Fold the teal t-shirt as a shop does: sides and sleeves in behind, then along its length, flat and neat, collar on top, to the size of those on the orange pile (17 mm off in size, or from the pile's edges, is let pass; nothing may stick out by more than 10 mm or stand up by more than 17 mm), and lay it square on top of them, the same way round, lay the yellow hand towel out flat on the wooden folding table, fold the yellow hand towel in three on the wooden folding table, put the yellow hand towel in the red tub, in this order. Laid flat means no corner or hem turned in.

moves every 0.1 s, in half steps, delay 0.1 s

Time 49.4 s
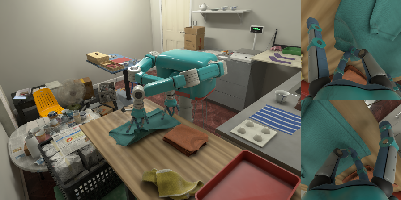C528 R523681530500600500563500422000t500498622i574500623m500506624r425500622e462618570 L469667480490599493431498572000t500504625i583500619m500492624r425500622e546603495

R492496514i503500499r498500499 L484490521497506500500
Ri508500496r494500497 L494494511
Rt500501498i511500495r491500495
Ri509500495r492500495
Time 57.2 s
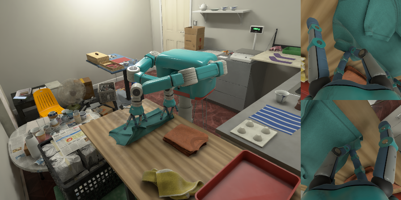C528 R521682530500600500563500422000t500490626i576500622m500503626r424500621e461619570 L467666483489599492433499574000t500504625i583500619m500492624r425500622e544601495

R519496508500496500500 L524496505500498500500 B507499481
R523496509500496500500 L529496501500496500500 B508498480
R525498505500494500500 L535498495500492500500 B508497480
R528498504500492500500 L542498491500492500500 B508496480
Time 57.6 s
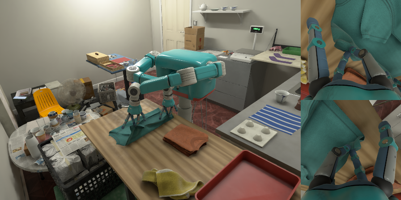C528 R519682531500600501560500420000t500490626i576500622m500503626r424500621e461619572 L464666485489599492436499576000t500504625i583500619m500492624r425500622e541598488

R532496506500492500500 L546496491500492500500 B509495481
R529496506499492502500 L544496489500492500500 B509494483
R529498503500490500500 L542498487500492500500 B508493486
R529498502500490500500 L545498486502492501500 B506492488
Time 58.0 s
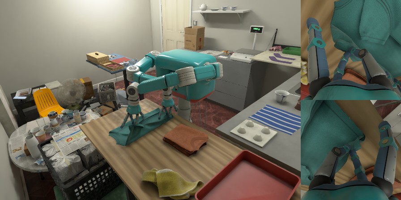C528 R519682531499600500560501420000t500490626i576500622m500503626r424500621e461619573 L463666485489599492436499577000t500504625i583500619m500492624r425500622e539594479

R528498504500492500500 L540496490500492500500 B505492489
R520498504 L531496494500494500500 B505491489
R512498504500498500500 L518498496500496500500 B503491491
R508498502500496500500 L513498496500496500500 B501490495
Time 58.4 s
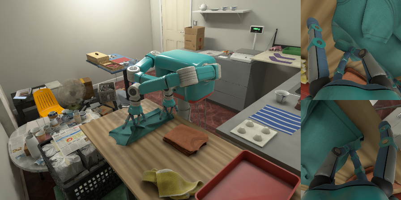C528 R520682530500600500561501421000t500490626i576500622m500503626r424500621e462619572 L465666484489599492435499576000t500504625i583500619m500492624r425500622e540592473

R510496503 L515496497
R506496501 L511496496500498500500
hold
R500498500500498500500
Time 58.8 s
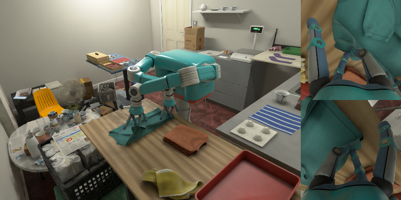C528 R521682530499600500562501422000t500490626i576500622m500503626r424500621e462619571 L467666483489599492433499574000t500504625i583500619m500492624r425500622e541592472

L502496501
hold
L504496502
R503498499 L503496499
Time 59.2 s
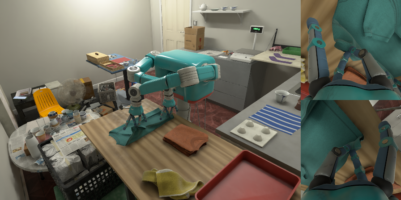C528 R521682530500600500563501422000t500490626i576500622m500503626r424500621e462619572 L467666483489599492433499575000t500504625i583500619m500492624r425500622e541592472

hold
L503496499500498500500
L501498503500500500500 B500500500
L501498503
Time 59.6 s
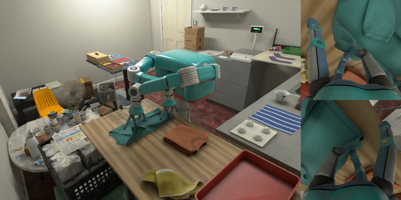C528 R521682530500600500563501422000t500490626i576500622m500503626r424500621e462619572 L467666483489599492433499574000t500504625i583500619m500492624r425500622e541592472

hold
hold
hold
hold
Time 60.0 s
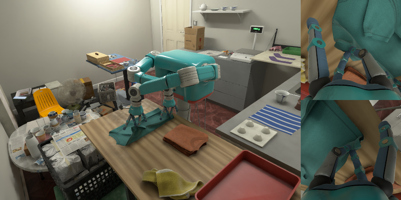C528 R521682530500600500563501422000t500490626i576500622m500503626r424500621e462619572 L467666483489599492433499575000t500504625i583500619m500492624r425500622e541592472

hold
hold
E505501
E525507
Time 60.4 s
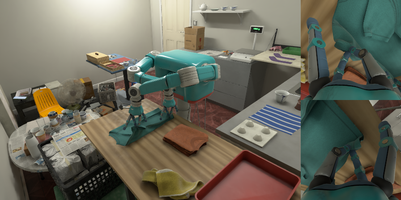C528 R521682530500600500563501422000t500490626i576500622m500503626r424500621e462619572 L467666483489599492433499575000t500504625i583500619m500492624r425500622e541592472

E553515
E573521
E574520
E553514
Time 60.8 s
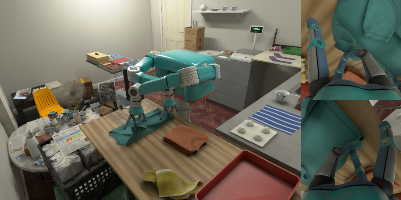C528 R521682530500600500563501422000t500490626i576500622m500503626r424500621e462619572 L467666483489599492433499575000t500504625i583500619m500492624r425500622e541592472

hold
hold
hold
hold
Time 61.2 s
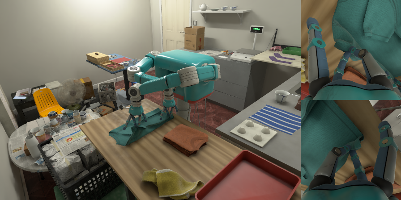C528 R521682530500600500563501422000t500490626i576500622m500503626r424500621e462619572 L467666483489599492433499575000t500504625i583500619m500492624r425500622e541592472

hold
hold
R500498506497500497500 L495496510500502500500
R498498507494500497500 L488496517500506500500
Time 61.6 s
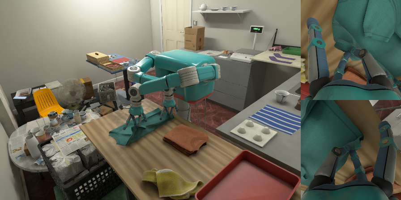C528 R521682530500600500563500422000t500491626i576500622m500503626r424500621e462620572 L467666483489599492434499575000t500504625i583500619m500492624r425500622e540592473

R495500510493500496500 L482498522500508497500
R497500511492500494500 L482500525500508497500
R497502511490500493500 L481502526500510497500
R497502511489498491500 L479502528500512497500
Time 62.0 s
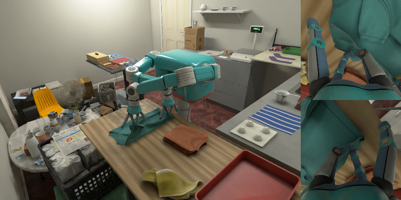C528 R520682532503600496563495422000t500491626i576500622m500503626r424500621e458620574 L463667487490599493437499578000t500504625i583500619m500492624r425500622e537593475

R495502513489498491500 L479506528500512497500
R497502511489500491500 L478506529500512497500m500540462
R497504511489500491500 L476508530502512496500
R495504513488500490500 L478510529502512496500
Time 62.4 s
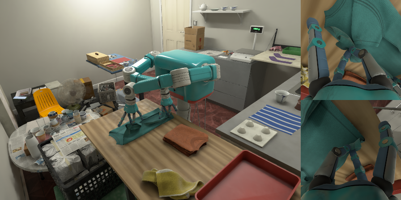C528 R519683533510599487563484424000t500491626i576500622m500503626r424500621e453623579 L458668493492599494444501583000t500504625i583500619m500493624r425500622e531596480

R495502513486500488500 L478512529500512497500
R494504511488500490500 L478516526499514499500
R494504511488500490500 L479520525500514500500
R495504510488500490500 L482524522501512499500
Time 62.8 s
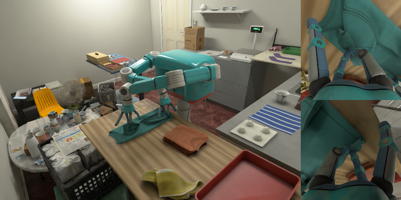C528 R518685536519596477561471426000t500491626i576500622m500503626r424500621e445627587 L453672500494600495454502589000t500504625i583500619m500493624r425500622e524601487

R497504511488500490500 L484526521500512497500
R497504511489500491500 L485526519500512497500
R497504508489500491500 L487526518500510500500
R498502507490500493500 L490526515500508500500
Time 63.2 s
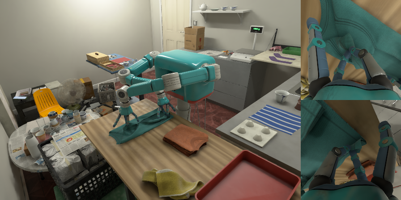C528 R517686538525592470558461429000t500491626i576500622m500504627r424500621e442631592 L449678503495600496461502592000t500504625i583500619m500493624r425500622e521606491

R498502507492500494500 L491522511500508500500
R498502507493500496500 L494518508500506500500
L497510506500504500500
hold
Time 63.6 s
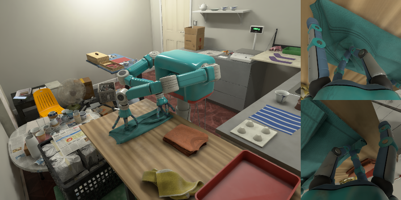C528 R516687539529589464556454431000t500491626i576500622m500504627r424500621e439634596 L447683506495600496466502594000t500504625i583500619m500493624r425500622e519610495

L501496501500500500500
hold
hold
hold
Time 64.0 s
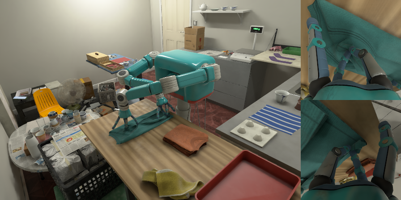C528 R516687539530588464556453432000t500491626i576500622m500504627r424500621e439634597 L447684506496600497467502594000t500504625i583500619m500493624r425500622e519611495

R501500499
hold
hold
hold
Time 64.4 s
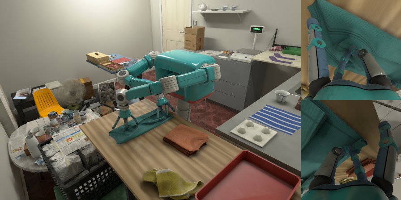C528 R516687538529588464556453431000t500491626i576500622m500504627r424500621e439634596 L447684506496600497467502594000t500504625i583500619m500493624r425500622e519611495

R503498503499500499500 L498498504501502501500
L496500507503504503500
R501498504499500499500 L494502511506504503500
R501498504496498498500 L494500514506504503500
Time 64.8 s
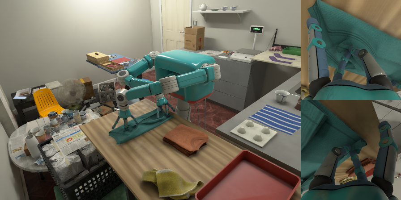C528 R516687538530588463556453432000t500491626i576500622m500504627r424500621e439635597 L446684507495600498468501595000t500504625i583500619m500493624r425500622e518611495

R503498503 L494502514504506504500
R503496503499500499500 L492502512504506504500
R503496503499500499500 L494502511504506504500
R503498503497500497500 L495500510503504503500
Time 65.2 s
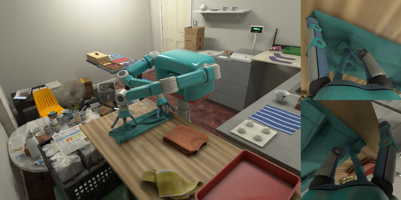C528 R517687539531587462556451433000t500491626i576500622m500504627r424500621e439635598 L445685509492600502472496596000t500504625i583500619m500493624r425500622e518613496

L498498507501502501500
hold
hold
hold
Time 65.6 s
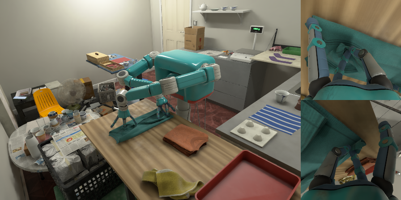C528 R517687539532586461555449434000t500491626i576500622m500504627r424500621e438636599 L444685511491600503474494596000t500504625i583500619m500493624r425500622e518613496

hold
R501496501501500501500
R500496503503500503500t500526480i504500498m500465470r496500498 Lt500477482i504500497m500532473r495500498
R500494503503500503500t500510491i512500494m500489490r487500493 L500498503t500495493i509500493m500511490r487500493
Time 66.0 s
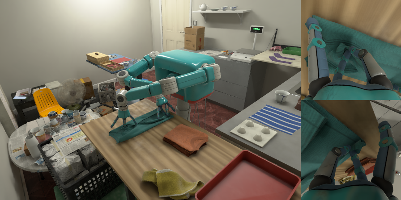C528 R517687539532587462555450433000t500491626i576500622m500504627r424500621e438635598 L444685511491600503474494596000t500504625i583500619m500493624r425500622e518613496

R500494503503500503500t500496497i516500490m500509496r487500492 Lt500513499m500492498r485500491
R501496501503500503500t500493498i516500489m500515498r486500491 L500498503t500514499m500488500
R500496503503500503500t500492500i510500492m500514497r489500492 L500496503t500514500m500486501r490500493
R498498507503500503500i508500494m500510499 L500498506t500507500m500491502r492500494
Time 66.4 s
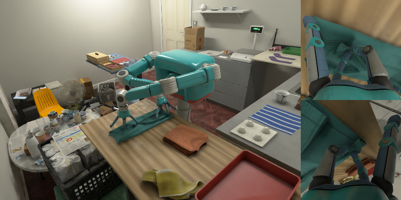C528 R516686540530588464556453432011t500487623i590500614m500511623r410500613e439634597 L443686511491600503474494596015t500515623i588500616m500487622r411500614e518613497

R495500510503500503500t500499500m500503500 L497498508501498501500t500501500i505500496m500497501
R494502511504500504500i502500498 L497500511
R492500512505500506500t500505498i499500500m500493498r501500500 L495500513499498501500m500501500
R490500515508500506500t500510496i495500504m500487494r503500503 L494498514499496501500
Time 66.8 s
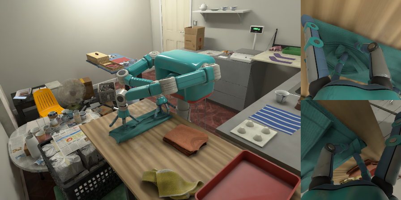C528 R515687541527590466558456431019t500484623i596500609m500517623r404500609e438633597 L443686513490599504473494596023t500518623i590500614m500482623r404500609e517614498

R489498518508500506500t500511495i495500504m500484492r505500504 L492496515499496501500
R489496518508500506500t500497502i502500499m500504503r498500499 L494494517499496501500i503500497
R489496518510500507500m500509505 L494492517499496501500
R489494518511500509500t500492504i504500497 L494486517500494503500i502500498
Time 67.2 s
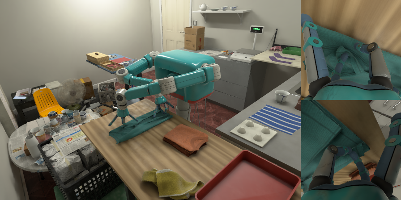C528 R513687545524593471559462429000t500492619i592500612m500505618r407500611e438631597 L441686515489599502470495595023t500518623i590500614m500482623r404500609e516614500

R489490518511500509500 L494480514500494503500i504500497
R485486516512500510500 L501472501497492500500
R481484515514500512500 L510468493496490498500i504500497
R478474515514500512500 L519462479497488497500i503500497
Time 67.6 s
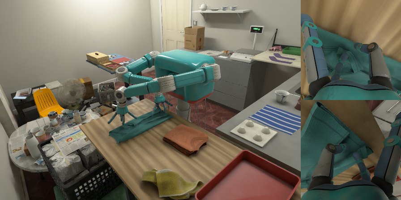C528 R509685549516597480562474425017t500485623i596500608m500515623r404500609e438625595 L440681517489599500465496594023t500518623i592500612m500482623r404500609e516610501

R475466515514500512500 L528458468497488497500i503500497
R474460516515500513500 L535454459497488497500i503500497
R473456515514500512500e497448497 L541452453497490497500i502500498
R473452515512500510500 L544450451497492497500i504500496
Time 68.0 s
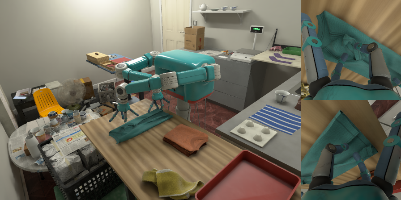C528 R503679552507599491563488424017t500485623i596500608m500516623r404500609e437615595 L446673510491600497457498590023t500518623i592500612m500482623r404500609e521602492

R473454512512500510500 L544452451497492497500
R477458511510500507500 L538458453497492497500
R480464508508500506500 L533464459497494497500
R487478507 L521478475
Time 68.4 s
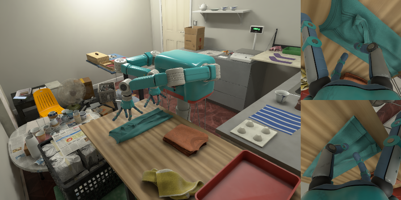C528 R498671555501600498564497423017t500485623i596500608m500516623r404500609e436609595 L454665500492600495452501588023t500518623i592500612m500482623r404500609e527596485

hold
L501496501
Le498494504
hold
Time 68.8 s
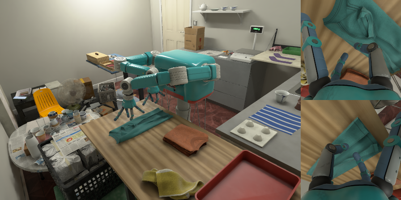C528 R496668555500600500564500423017t500485623i596500608m500516623r404500609e436607596 L456662497493600494451502587023t500518623i592500612m500482623r404500609e530594482

hold
R513498493501500501500t500496500m500504500 L494502508t500503500m500497500
R522498485 L487506518501502499500
R529500478501500501500 L482510522501504499500t500502500
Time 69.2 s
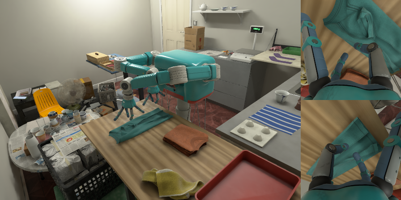C528 R497668555500600500564500423019t500484623i596500608m500516623r404500609e437607595 L456662497493600494451502587023t500519623i592500612m500482623r404500609e529594483

R533502477501500501500 L478512523500506500500m500499500
R538506476503500503500 L475514526500506500500
R538508473 L475518526501506499500
R536512474501500501500 L478520523501506499500
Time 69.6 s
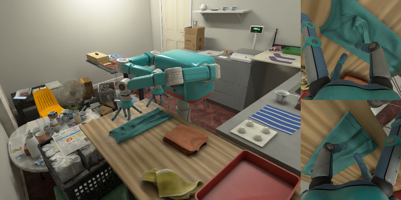C528 R503669550498600502564503423025t500481623i596500608m500519623r404500609e443607587 L451665502494600495454501589028t500521623i592500612m500479623r404500609e524597489

R535514476503500503500 L480522519500508500500
R533516477503500503500 L482524516500508500500
R528518480503500503500 L485526514501508499500
R523520484504500504500 L485526511500510497500
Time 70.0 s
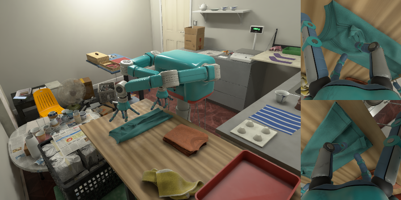C528 R511673544496600505564506423025t500481623i596500608m500519623r404500609e452610578 L446672507495600497460501591028t500521623i592500612m500479623r404500609e518604496

R520522487504500504500 L488526508499510499500
R517522489503500503500 L494522505500508500500
R514518492503500503500 L497516506500506500500
R509510497 L497508503
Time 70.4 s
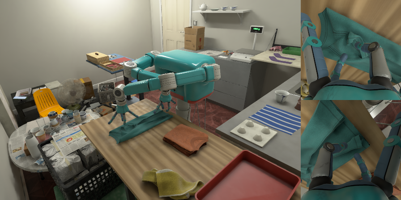C528 R515678541494600507563510423025t500481623i596500608m500519623r404500609e457612575 L444677508496600497465501594028t500521623i592500612m500479623r404500609e517608499

R503502500
hold
hold
R503500500 L501498499504496502500
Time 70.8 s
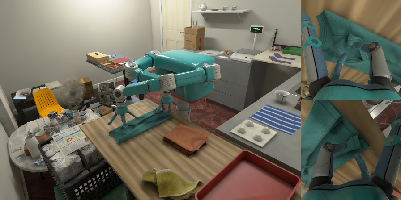C528 R516679540493599508563511423025t500481623i596500608m500519623r404500609e458613574 L443678508496600497466502594028t500521623i592500612m500479623r404500609e516610500

R503504497501500501500 L502502496506494503500
R504506496 L502506493507490504500
R504508496504500502500 L499506493508488506500
R503510497 L499508493510488507500
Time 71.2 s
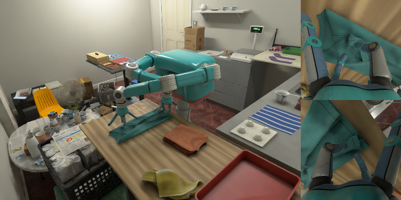C528 R516681540492599509563512423025t500481623i596500608m500519623r404500609e460614573 L443680507494600501461497592028t500521623i592500612m500479623r404500609e517611497

R504512499503500503500 L500512494510488507500
R504512499 L500514497510488507500
R503512500501500501500 L501516499508488506500
R500514503 L501516501508490506500
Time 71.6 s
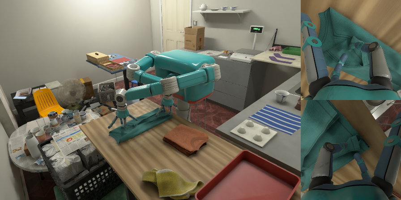C528 R516683539491599511563514424025t500481623i596500608m500519623r404500609e461616572 L443682506489599507454489588028t500521623i592500612m500479623r404500609e519612494

R500512503501500501500 L500516500505494506500
R501510501 L500514500504496504500
R501508501 L500512503503498503500
L500504503501498501500
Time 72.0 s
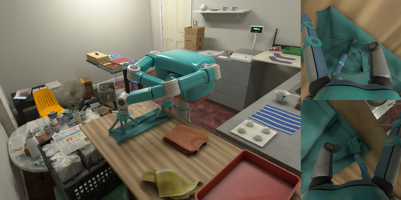C528 R516687539490599512563515424025t500481623i596500608m500519623r404500609e462617572 L442686506485598511450483585028t500521623i592500612m500479623r404500609e521615492

L500500503
hold
hold
Rt500504500m500497500 Lt500497500m500504500
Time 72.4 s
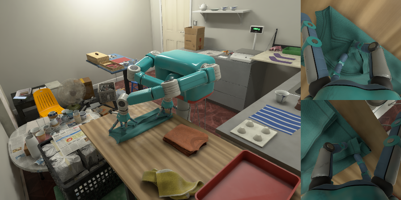C528 R516687539490599512563515424025t500481623i596500608m500519623r404500609e462618572 L442687506484598511449482584028t500521623i592500612m500479623r404500609e521616492

Rt500506500m500495500 Lt500495500m500505500
R500498503 L500496503t500495500m500505500
Rt500506500m500495500 Lt500495500m500506500
Rt500506500m500495500 L500496506t500495500m500506500
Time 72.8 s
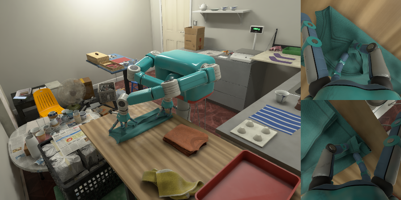C528 R516687539490599512563515424017t500485624i596500608m500516623r404500609e462618572 L442687506484598511449482584020t500517623i592500612m500483623r404500609e521616492

Rt500506500m500495500 Lt500495500m500506500
R500498503t500506500m500494500 L501498504t500495500m500506500
Rt500506500m500494500 L500498503t500495500m500506500
Rt500506500m500494500 L500498503t500495500m500506500
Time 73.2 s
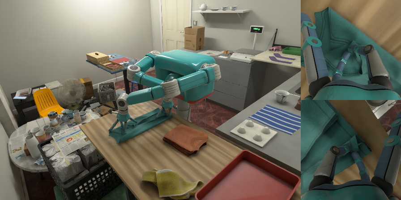C528 R516687540490599512563515424005t500492624i596500608m500511624r404500609e462618572 L442687507484598511449482584008t500511623i592500612m500489624r404500609e520616492

Rt500506499m500494499 L500496503t500495500m500507499
R503496503t500506499m500492501 Lt500495500m500508502
Rm500491500 Lt500494499m500509500
Rt500510495m500486494 Lt500493499
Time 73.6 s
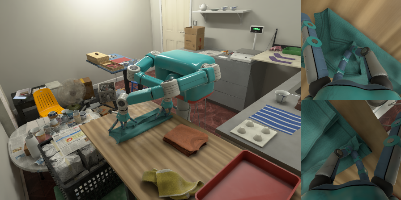C528 R516687540490599512563515424000t500496625i596500608m500509627r404500609e462618572 L441687507484598511449482584000t500507625i592500612m500493627r404500609e520616493

Rt500520487i497500502m500471477r504500503 Lt500495498
R500498500t500528477i495500504m500461461r505500504 Lt500487492i503500498m500524487r501500501
Rt500529475i495500504m500459457r505500504 Lt500476482i500500499m500539471r503500503
Ri495500504r505500504 Lt500471474i497500502m500546456r506500505
